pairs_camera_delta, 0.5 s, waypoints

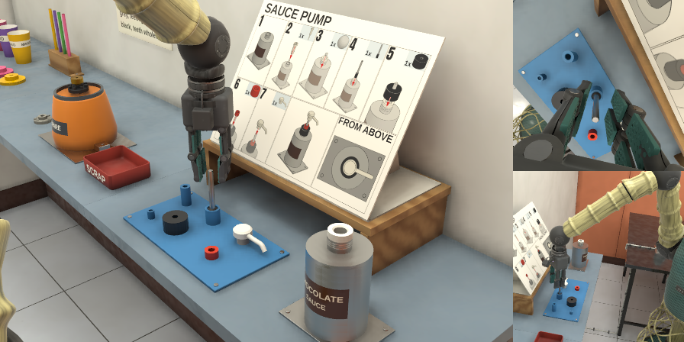R -81 -6 1104, 2 89 46, 99 5 -15, 32. Camera 599, -2 -89 -45

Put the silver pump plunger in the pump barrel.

position x=+0 y=+0 z=+0 rotation rx=-0.6 ry=-0.5 rz=+0.1 grip=-24
